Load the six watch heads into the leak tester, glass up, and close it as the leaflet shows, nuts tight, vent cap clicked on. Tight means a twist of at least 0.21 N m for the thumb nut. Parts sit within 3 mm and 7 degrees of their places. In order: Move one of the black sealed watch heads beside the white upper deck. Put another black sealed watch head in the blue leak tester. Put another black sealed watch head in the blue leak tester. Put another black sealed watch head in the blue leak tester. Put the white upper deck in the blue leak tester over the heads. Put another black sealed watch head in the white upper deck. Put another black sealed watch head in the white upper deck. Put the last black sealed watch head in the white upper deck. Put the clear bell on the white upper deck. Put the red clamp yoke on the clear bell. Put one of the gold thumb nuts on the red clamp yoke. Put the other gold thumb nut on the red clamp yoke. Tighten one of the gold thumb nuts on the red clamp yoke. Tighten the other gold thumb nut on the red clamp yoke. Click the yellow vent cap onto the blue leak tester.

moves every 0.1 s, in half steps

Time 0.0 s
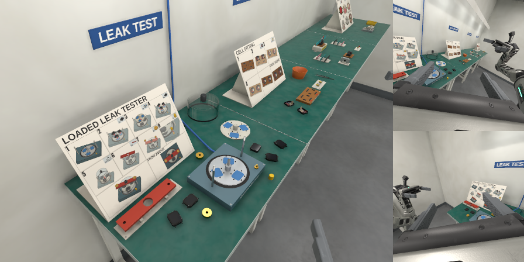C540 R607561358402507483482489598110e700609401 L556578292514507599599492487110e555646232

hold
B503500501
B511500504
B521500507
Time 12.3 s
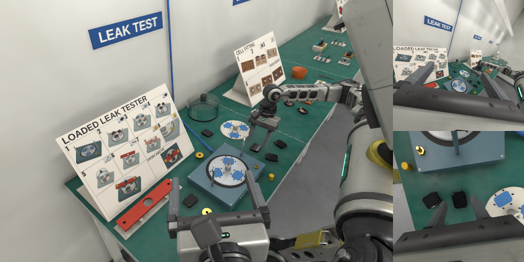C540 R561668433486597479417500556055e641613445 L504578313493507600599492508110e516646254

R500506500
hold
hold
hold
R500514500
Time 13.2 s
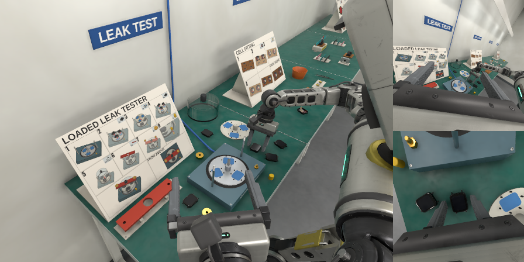C540 R561675433486597478417501556055e641616444 L504578313493507600599492508110e516646254

R500504500500500502460
R500500500500500502460
R500498500502500500460
R500498500500500500490
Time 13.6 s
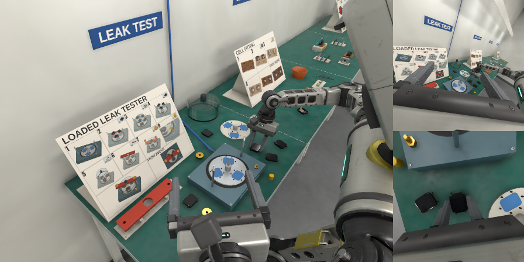C540 R561675433485596478417500556037e641615444 L504578313493507600599492508110e516646254

R498496500500500500490
R500476498500500500490
R500450490
R500434467500502500500
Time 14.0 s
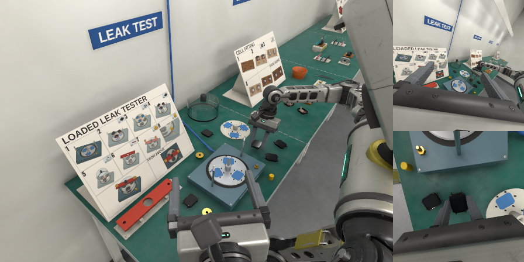C540 R561669432485596478417500556037e641614444 L504578313493507600599492508110e516646254

R500432439
R498448415500504500500
R493468397498506500500
R475478396498506498500
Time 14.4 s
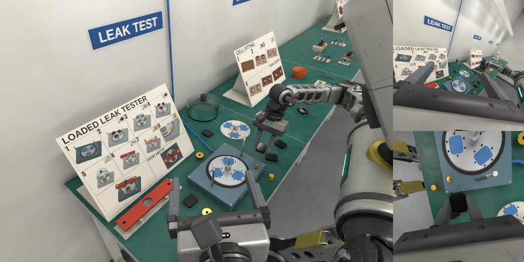C540 R560657414484596479419500558037e638615445 L504578313493507600599492508110e516646254

R454478403500506500500
R431478417500506500500
R416480433498506500500
R416486445
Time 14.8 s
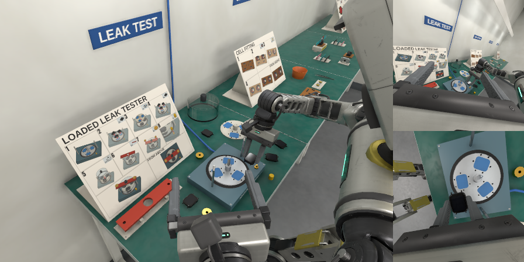C540 R544652394484596479422501562037e612627442 L504578313493507600599492508110e516646254

R426492457500504502500e408504478
R454506474e453492492
R482516489e488494500
R496514497e502498500
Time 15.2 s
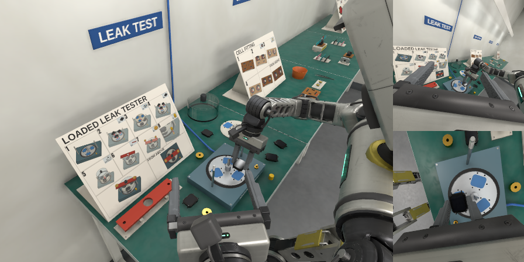C540 R535654389483596479423500563037e599627439 L504578313493507600599492508110e516646254

R500504502500500500500
hold
R500500500
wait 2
R500518500
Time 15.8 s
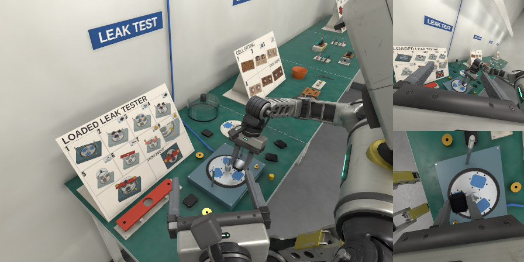C540 R535654389483596480423500563037e599627440 L504578313493507600599492508110e516646254

R500538498
R500544500
R500542500
R500532500
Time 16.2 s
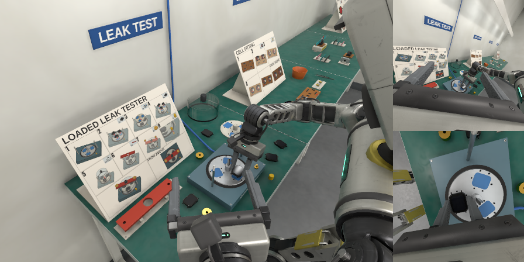C540 R535662389484596479422500563037e602630439 L504578313493507600599492508110e516646254

R500520500
R502510500
R502504500500500500510
R500500500500500500506
